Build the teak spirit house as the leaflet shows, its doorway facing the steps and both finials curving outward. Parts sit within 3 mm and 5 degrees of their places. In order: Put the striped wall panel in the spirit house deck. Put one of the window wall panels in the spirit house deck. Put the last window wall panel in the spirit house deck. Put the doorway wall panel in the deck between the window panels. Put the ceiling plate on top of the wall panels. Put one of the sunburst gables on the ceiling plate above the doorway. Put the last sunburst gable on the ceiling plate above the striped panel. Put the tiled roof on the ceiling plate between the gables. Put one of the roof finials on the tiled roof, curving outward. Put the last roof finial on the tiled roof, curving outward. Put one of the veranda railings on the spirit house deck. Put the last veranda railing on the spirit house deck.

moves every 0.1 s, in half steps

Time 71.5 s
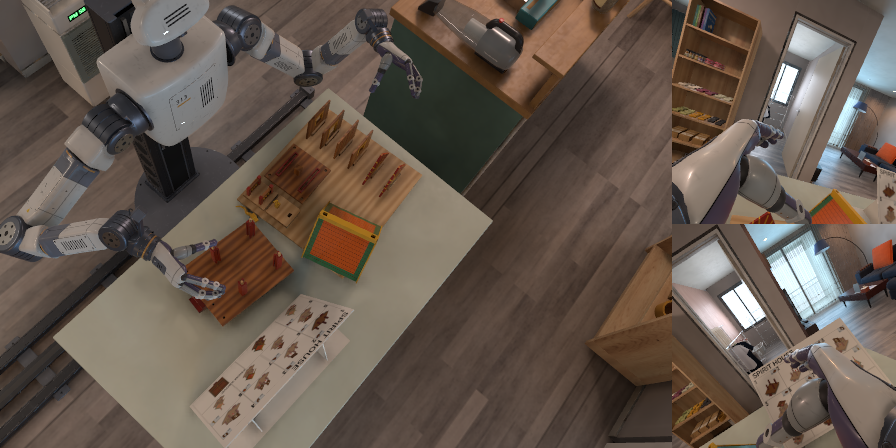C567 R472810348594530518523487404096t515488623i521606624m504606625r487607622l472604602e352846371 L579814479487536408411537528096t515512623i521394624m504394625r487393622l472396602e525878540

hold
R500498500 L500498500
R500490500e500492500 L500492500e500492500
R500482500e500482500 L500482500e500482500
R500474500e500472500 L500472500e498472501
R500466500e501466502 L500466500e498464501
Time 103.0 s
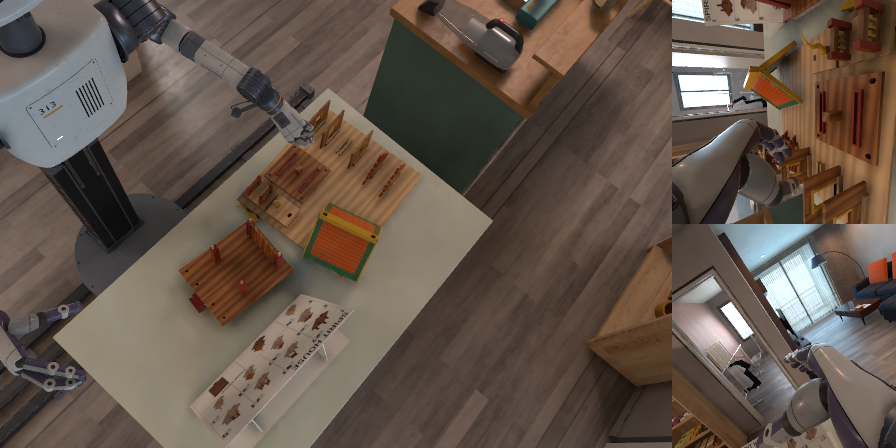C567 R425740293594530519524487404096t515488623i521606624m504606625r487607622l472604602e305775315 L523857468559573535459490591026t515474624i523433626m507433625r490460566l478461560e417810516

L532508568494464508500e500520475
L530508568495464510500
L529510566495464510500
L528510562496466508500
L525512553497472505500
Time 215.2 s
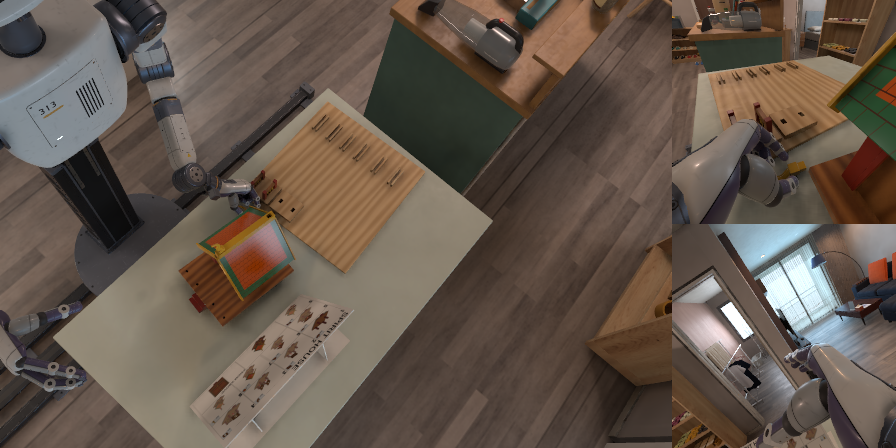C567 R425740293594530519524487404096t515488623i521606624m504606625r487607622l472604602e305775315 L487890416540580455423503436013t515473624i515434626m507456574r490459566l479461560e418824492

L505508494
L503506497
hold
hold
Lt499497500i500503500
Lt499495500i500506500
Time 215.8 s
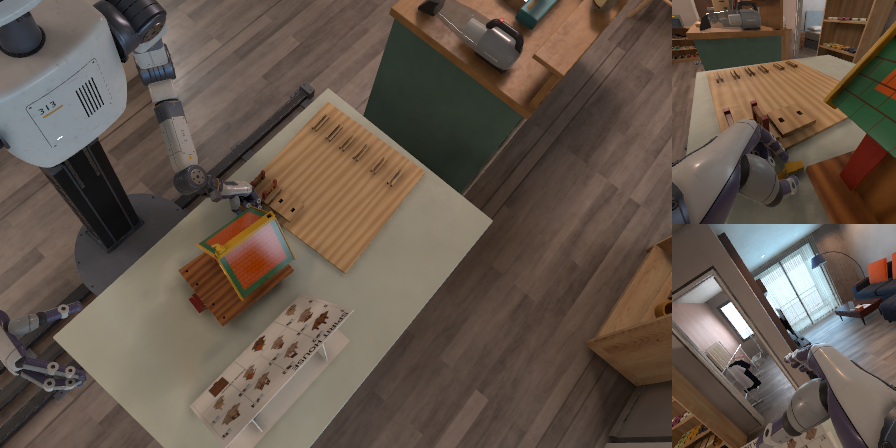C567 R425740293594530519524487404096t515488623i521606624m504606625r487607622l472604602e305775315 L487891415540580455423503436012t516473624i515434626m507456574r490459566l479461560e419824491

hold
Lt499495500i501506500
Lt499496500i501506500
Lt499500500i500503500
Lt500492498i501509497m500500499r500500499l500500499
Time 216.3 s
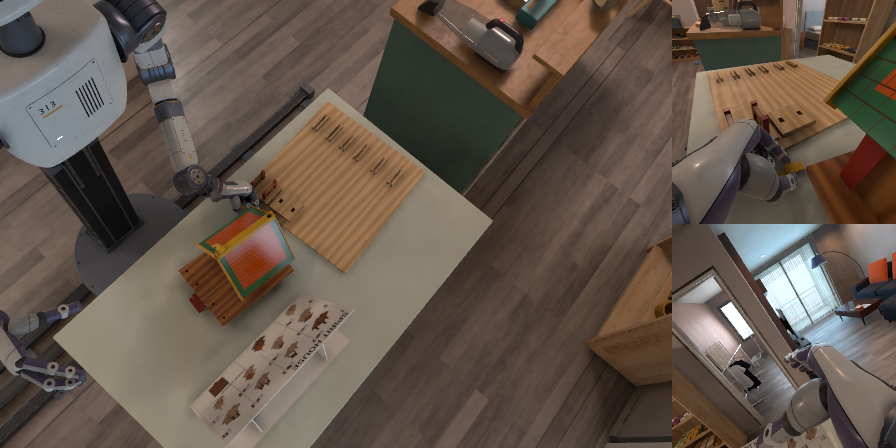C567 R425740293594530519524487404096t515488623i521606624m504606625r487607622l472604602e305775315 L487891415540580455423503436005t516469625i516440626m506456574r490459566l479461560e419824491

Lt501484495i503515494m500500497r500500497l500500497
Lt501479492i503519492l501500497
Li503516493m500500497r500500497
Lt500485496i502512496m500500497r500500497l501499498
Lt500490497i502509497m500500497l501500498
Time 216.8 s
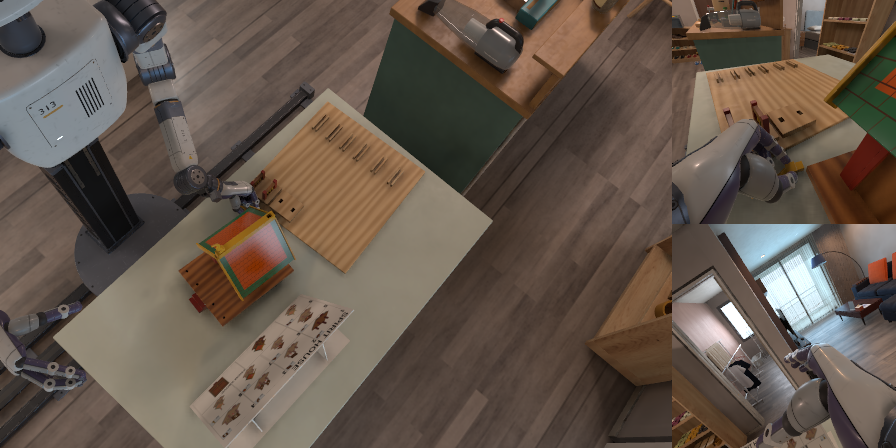C567 R425740293594530519524487404096t515488623i521606624m504606625r487607622l472604602e305775315 L487891415540580455423503436003t516467624i516441626m507456570r490459562l479461556e419824491

Lt500491498m500500497r500500497l500500498
Lm500500497l501502499
Li501511497
Lr500499499
hold
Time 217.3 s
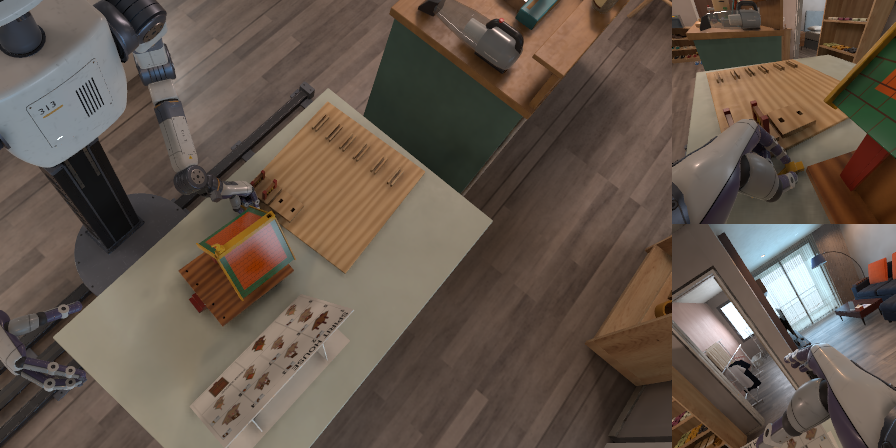C567 R425740293594530519524487404096t515488623i521606624m504606625r487607622l472604602e305775315 L487891415540580455423503436004t516467624i516441626m507456566r490459559l480462554e419824491

hold
hold
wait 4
L499484498
L500464500502502499500
L502440499505512503500
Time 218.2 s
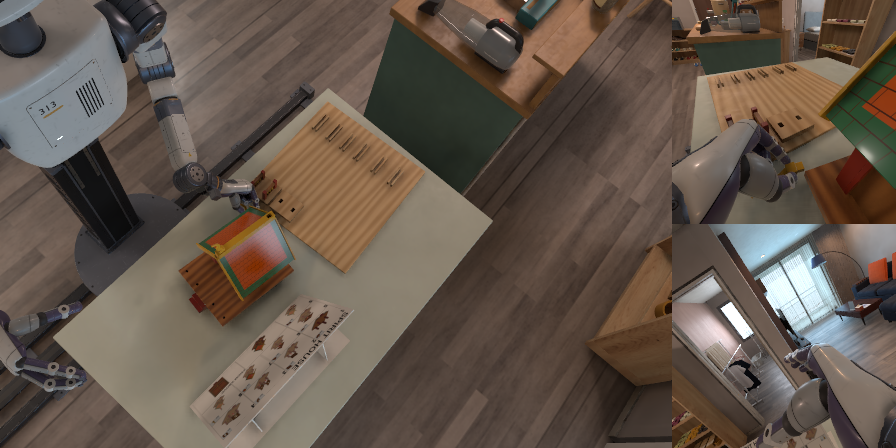C567 R425740293594530519524487404096t515488623i521606624m504606625r487607622l472604602e305775315 L487886415539580456422503437004t516468625i516441626m507456566r490459559l480462554e419824492

L504428501508522506500
L513426500513528507500e542482547
L521430502516532505500
L532434501518536505500
L538438501518536503500
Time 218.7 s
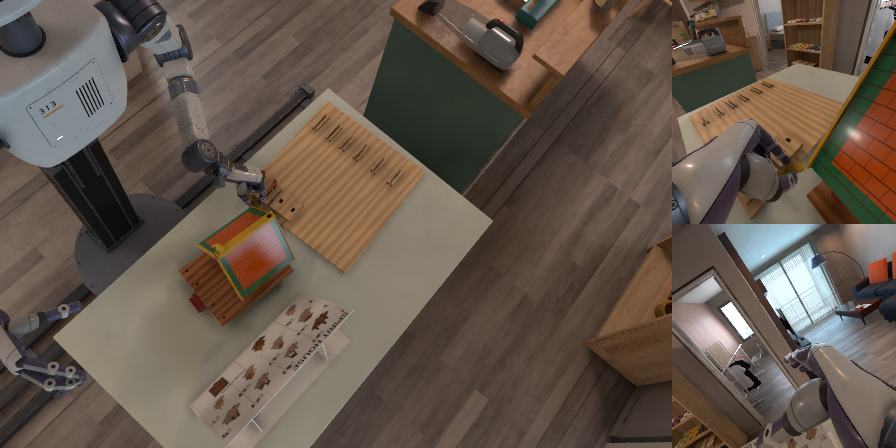C567 R425740293594530519524487404096t515488623i521606624m504606625r487607622l472604602e305775315 L491868415523588458408506462004t516468625i516441626m507456566r490459559l480462554e429819504

L544442501519534500500
L549444501518534498500e589466529
L553444502518536498500
L551444503519536500500
L551444501519534500500
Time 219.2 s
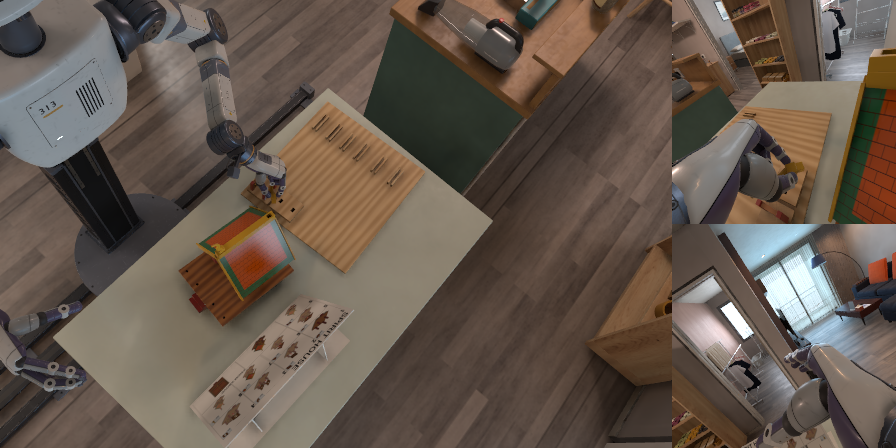C567 R425740293594530519524486404096t515488623i521606624m504606625r487607622l472604602e305775315 L504853416511594469401510494004t516468625i516441626m507456566r490459559l480462554e451810511

L551444501520534498500
L551444501520534498500
L551444501518534498500
L551444501518534498500
L551446501518534498500
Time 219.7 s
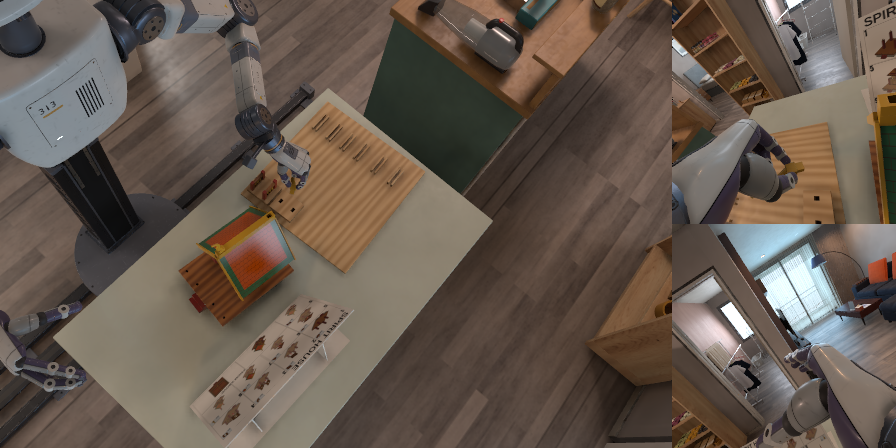C567 R425740293594530519524487404096t515488623i521606624m504606625r487607622l472604602e305775315 L517839417506598484404510526004t516468625i516441626m507456566r490459559l480462554e471796513

L546446500518534498500
L544444499518534498500
L534444495518534496500
L526444490517536493500
L515444487516536491500
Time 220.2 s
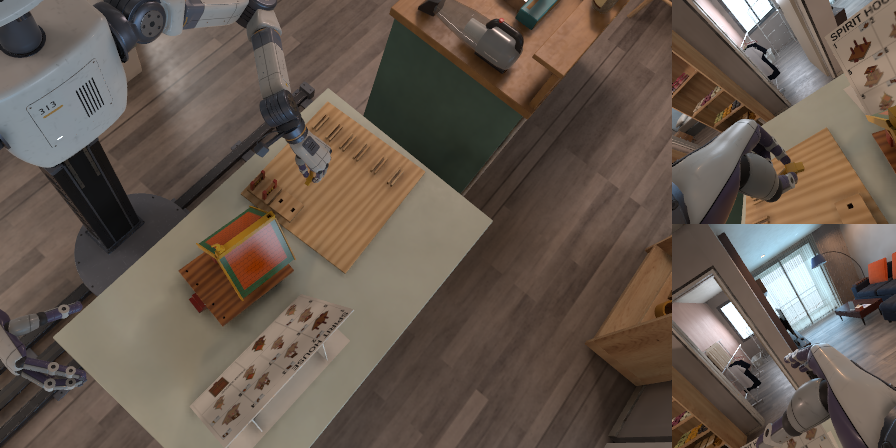C567 R425740293594530519524487404096t515488623i521606624m504606625r487607622l472604602e305775315 L526824416507600498418507556004t516468625i516441626m507456566r490459559l480462554e483782513

L505444484515536489500
L495444478513534488500
L488444476510534486500
L477446474510534486500
L469446470510534484500
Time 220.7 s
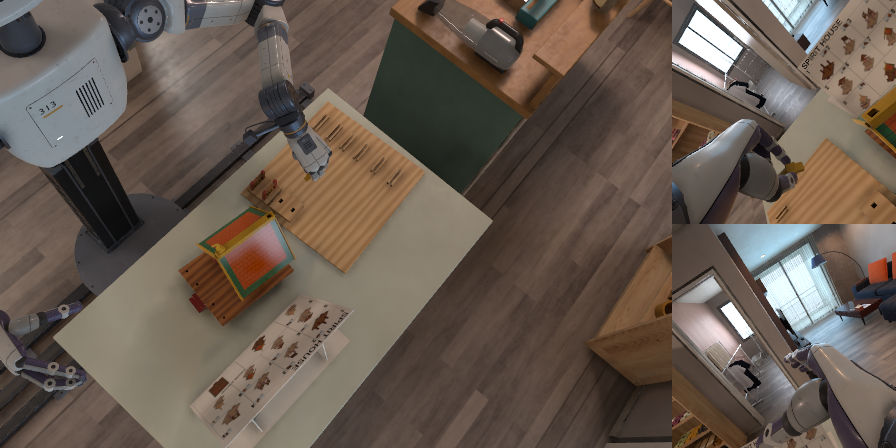C567 R425740293594530519524487404096t515488623i521606624m504606625r487607622l472604602e305775315 L524810410520598506440508580004t516468625i516441626m507456566r490459559l480462554e489777509

L464446467507534483500
L463446468507534481500
L461446468507534481500
L460448466507534483500
L460448466507534483500
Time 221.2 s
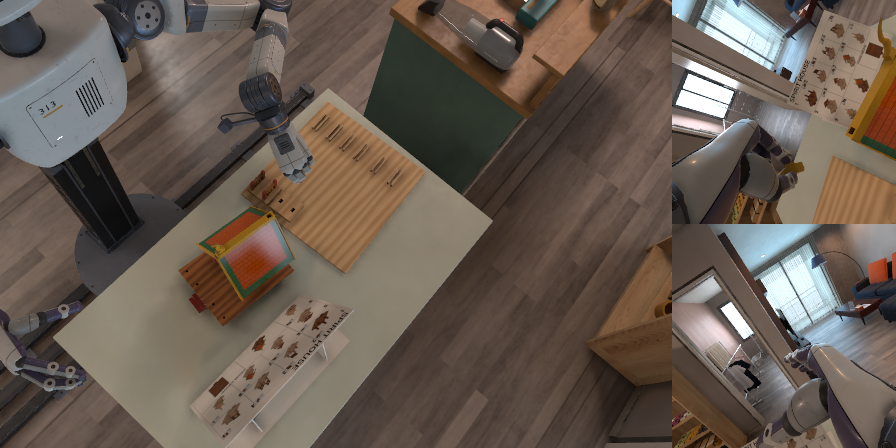C567 R425740293594530519524487404096t515488623i521606624m504606625r487607622l472604602e305775315 L514795402537593503469509595004t516468625i516441626m507456566r490459559l480462554e493776503

L461446468507534483500
L463448468507534483500
L463448468507534483500
L461448468507534483500
L463450470505534482500
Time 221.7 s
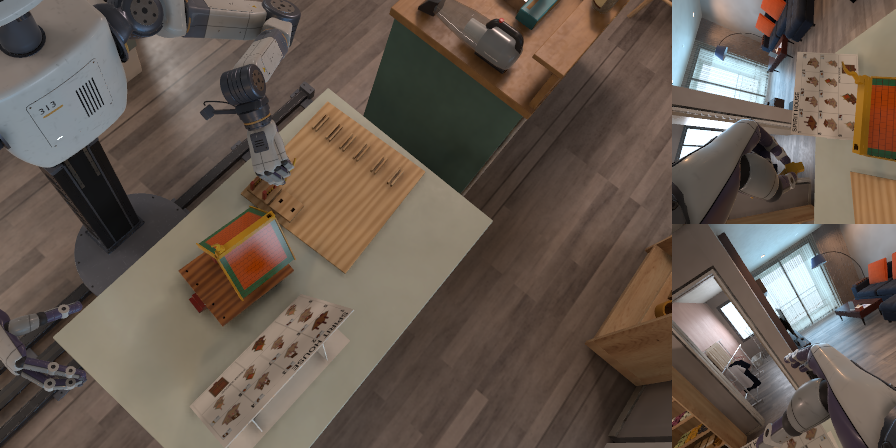C567 R425740293594530519524487404096t515488623i521606624m504606625r487607622l472604602e305775315 L505781393552585495501505600004t516468625i516441626m507456566r490459559l480462554e499775493

L466462473505536482500
L472482477503536482500
L479508486499534484500
L486532494495534483500
L492552501493534483500
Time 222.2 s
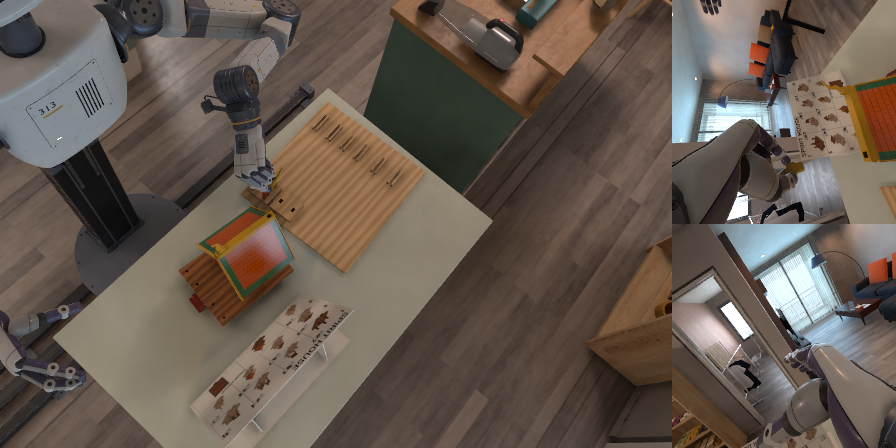C567 R425740293594530519524487404096t515488623i521606624m504606625r487607622l472604602e305775315 L499782388561576477533503594004t516468625i516441626m507456566r490459559l480462554e499774493

L497564505491534484500
L499572504491536484500
L501576504490536482500
L501576504491534484500
L501574504491534484500
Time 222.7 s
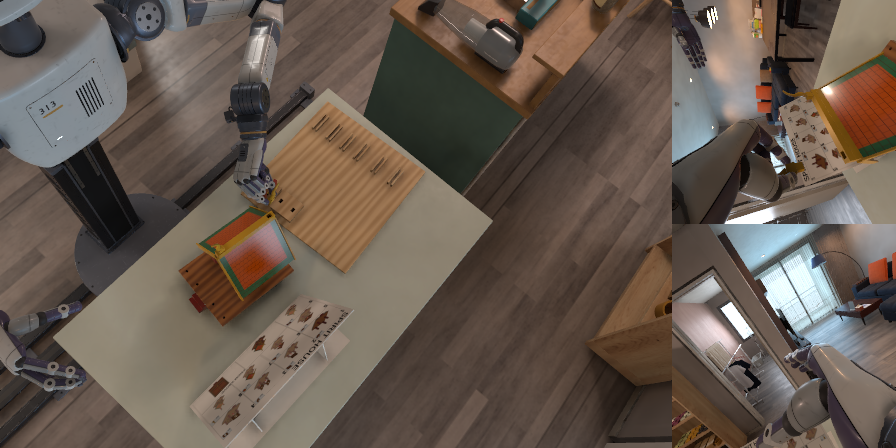C567 R425740293594530519524487404096t515488623i521606624m504606625r487607622l472604602e305775315 L499800388560564452561502579004t516468625i516441626m507456566r490459559l480462554e491772510

L501572504491532486500
L501566504492528488500
L503554501493520492500
L502540499496512493500
L500522500
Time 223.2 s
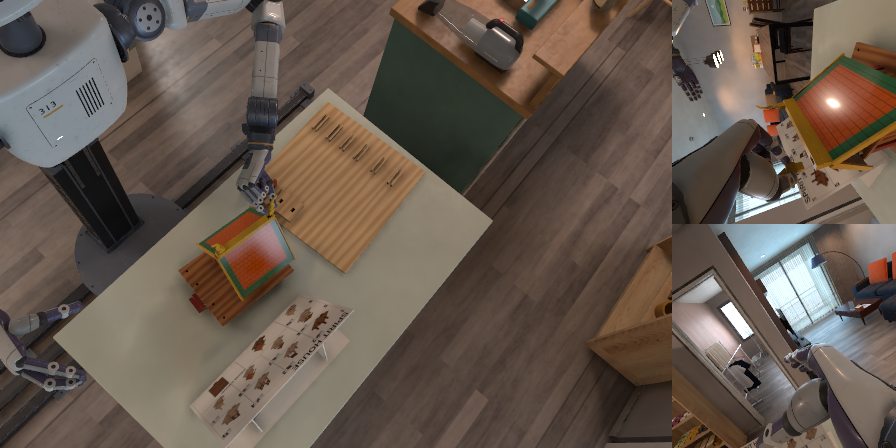C567 R425740293594530519524487404096t515488623i521606624m504606625r487607622l472604602e305775315 L499814388555556438575500566004t516468625i516441626m507456566r490459559l480462554e490770513

hold
hold
L500500500
hold
L500504500501502502500
L500504500499504504500
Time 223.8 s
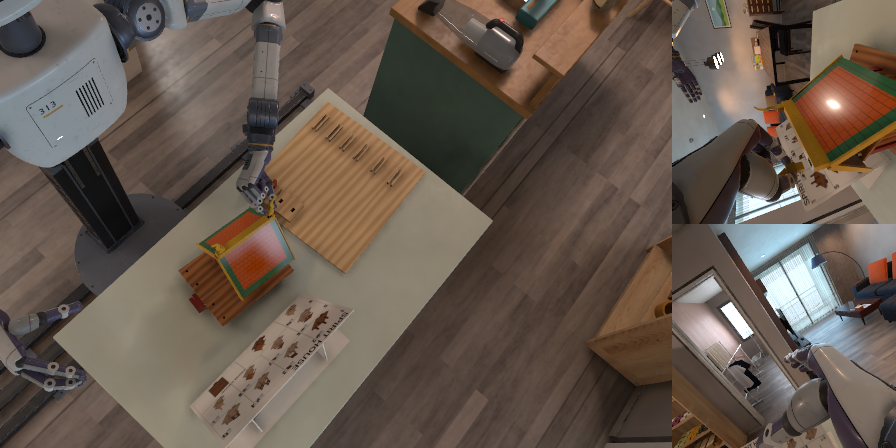C567 R425740293594530519524487404096t515488623i521606624m504606625r487607622l472604602e305775315 L499815388554556437576501565004t516468625i516441626m507456566r490459559l480462554e490770513

L501506502499504504500
L501506502499504504500
L498506501499504504500
L500506500499504504500
L500508500
